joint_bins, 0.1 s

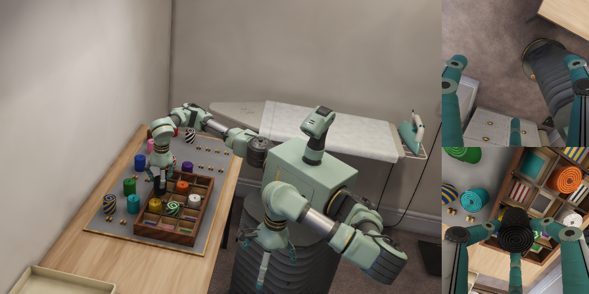R joints 85 87 -69 119 -130 130 44, 334 -459 981, 0 -1 -100, -54 84 0, 48, tips 0 -32 146, 28 16 147, -28 16 146. L joints 118 37 -86 106 -109 129 -63, 422 163 1126, 0 0 -100, 0 -100 0, 142, tips 0 82 147, 71 -41 147, -71 -41 147. Torso joints 320. Base. Camera 1119 604 2014, -61 -58 -54, -73 67 10

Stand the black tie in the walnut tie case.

127 134 128 140 134 123 134 61 128 128 128 128 128 128 128 128 128 128 128 128 128 128 128 128 255 128 128 128 128 128 128 128 128 128 128 128 128 128
